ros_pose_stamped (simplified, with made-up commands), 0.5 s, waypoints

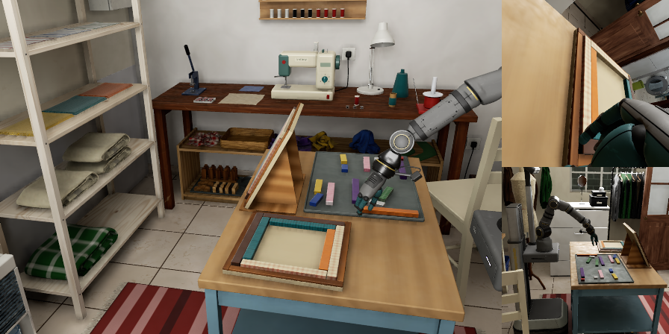R 476 27 71, 10 -24 -97, 67 73 -11, 17, tips 12 19 104, 13 60 105, 6 37 62. Base. Camera 539 1178 702, 21 -89 -40, -98 -21 -3
pose: {position: {x: 0.4761, y: 0.0274, z: 0.0706}, orientation: {x: 0.355, y: 0.926, z: -0.094, w: 0.091}}
gripper: {position: 0.0170}
thumb: {thumb_x: 0.0124, thumb_y: 0.0188, thumb_z: 0.1041}
index: {index_x: 0.0130, index_y: 0.0601, index_z: 0.1054}
middle: {middle_x: 0.0056, middle_y: 0.0367, middle_z: 0.0625}
base: {forward: 0.0000, left: 0.0000, turn_left: 0.000}

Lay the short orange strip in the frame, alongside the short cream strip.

pose: {position: {x: 0.4084, y: -0.0658, z: 0.0615}, orientation: {x: 0.072, y: 0.978, z: -0.016, w: 0.195}}
gripper: {position: 0.0169}
thumb: {thumb_x: 0.0126, thumb_y: 0.0189, thumb_z: 0.1041}
index: {index_x: 0.0130, index_y: 0.0598, index_z: 0.1054}
middle: {middle_x: 0.0056, middle_y: 0.0368, middle_z: 0.0618}
base: {forward: 0.0000, left: 0.0001, turn_left: 0.000}
